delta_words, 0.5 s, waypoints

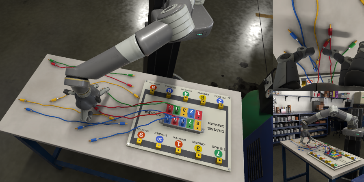R -215 871 485, 1 100 7, 30 -7 95, 22, tips 0 -24 158, 30 125 157, 0 22 160, -30 124 157. Base. Camera 919, 0 83 56, 100 0 0

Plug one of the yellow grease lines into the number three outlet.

R down 35 near 5 ccw 7 open 1t500500500i500500500m500501500r500500500 B500500500
